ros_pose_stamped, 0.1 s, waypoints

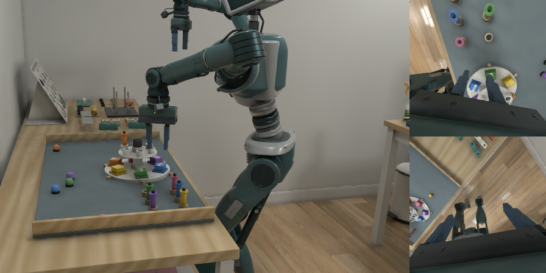R 378 -174 389, 0 0 -100, 0 -100 0, 110. L 210 439 145, 0 0 -100, 98 22 0, 39. Base. Camera -329 1688 557, 29 -92 -27, -95 -31 4
right_pose: {position: {x: 0.3782, y: -0.1737, z: 0.3890}, orientation: {x: -1.000, y: 0.000, z: 0.000, w: 0.000}}
right_gripper: {position: 0.1100}
left_pose: {position: {x: 0.2100, y: 0.4394, z: 0.1454}, orientation: {x: 0.626, y: 0.780, z: -0.001, w: 0.001}}
left_gripper: {position: 0.0395}
base: {forward: 0.0000, left: 0.0000, turn_left: 0.000}

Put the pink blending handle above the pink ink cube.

right_pose: {position: {x: 0.3783, y: -0.1737, z: 0.3890}, orientation: {x: -1.000, y: 0.000, z: 0.000, w: 0.000}}
left_pose: {position: {x: 0.1664, y: 0.4645, z: 0.1321}, orientation: {x: 0.604, y: 0.797, z: 0.002, w: -0.003}}
base: {forward: -0.0003, left: 0.0003, turn_left: 0.000}
